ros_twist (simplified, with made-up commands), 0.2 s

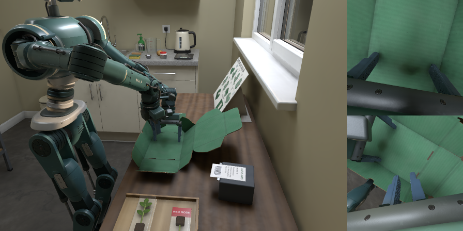R 426 -87 127, 6 25 -97, 67 -73 -15, 21. L 452 30 18, -1 -30 -95, -100 2 1, 104. Base. Camera 619 -1022 618, -12 90 -41, 99 12 -2

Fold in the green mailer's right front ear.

right_twist: {linear: {x: -0.095, y: -0.063, z: 0.011}, angular: {x: -0.01, y: 0.19, z: -0.68}}
right_gripper: {position: 0.000}
left_twist: {linear: {x: 0.000, y: -0.001, z: -0.023}, angular: {x: 0.00, y: 0.00, z: 0.00}}
left_gripper: {position: 0.104}
cmd_vel: {linear: {x: 0.000, y: 0.000}, angular: {z: 0.00}}
